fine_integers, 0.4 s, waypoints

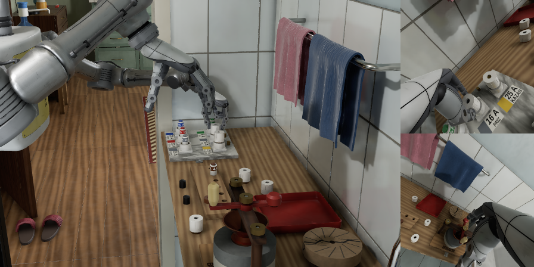R 537 -289 1168, 0 0 -100, 100 0 0, 104, tips 9 -10 133, 25 112 135, 7 113 135, -11 113 131. L 610 468 855, -1 0 -100, -100 10 1, 16, tips 15 -28 134, 16 -72 135, 7 -47 77, -11 -43 69. Base. Camera 624 -1322 1492, -4 94 -35, 100 4 0
53653,-28918,116821,-22193,-22201,19,10370,876,-995,13308,2489,11223,13493,652,11267,13535,-1137,11306,13135,60967,46830,85479,21065,-23259,-124,1559,1483,-2761,13363,1587,-7176,13540,685,-4705,7687,-1056,-4312,6891,0,0,0

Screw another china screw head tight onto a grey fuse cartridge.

53618,-28811,116862,-22194,-22203,18,10370,876,-993,13308,2491,11222,13493,654,11266,13535,-1140,11305,13136,60976,46778,85558,18961,-25012,65,59,1683,-5061,12663,2087,-4476,12540,691,-4709,7231,-1055,-4315,6412,-4,-16,-6
